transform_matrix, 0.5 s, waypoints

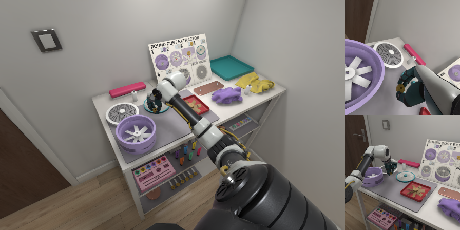R 530 -457 884, 0 -1 -100, 100 2 0, 17, tips 15 31 124, 24 62 125, 6 64 125, -10 41 58, -21 40 52. Base. Head -47 42. Camera 75 -67 1425, 47 -54 -69, -73 -68 4
matrix: -0.017 1.000 -0.001 0.530 1.000 0.017 -0.010 -0.457 -0.010 -0.001 -1.000 0.884; gripper: 0.017; thumb: 0.015 0.031 0.124; index: 0.024 0.062 0.125; middle: 0.006 0.064 0.125; ring: -0.010 0.041 0.058; little: -0.021 0.040 0.052
base: 0.000 0.000 0.000
head: -0.817 0.728

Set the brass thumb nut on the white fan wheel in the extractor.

matrix: -0.367 0.930 0.001 0.513 0.930 0.367 0.001 -0.380 0.000 0.001 -1.000 0.930; gripper: 0.002; thumb: 0.016 0.050 0.118; index: 0.022 0.053 0.122; middle: 0.005 0.055 0.121; ring: -0.011 0.042 0.056; little: -0.022 0.042 0.051
head: -0.814 0.728
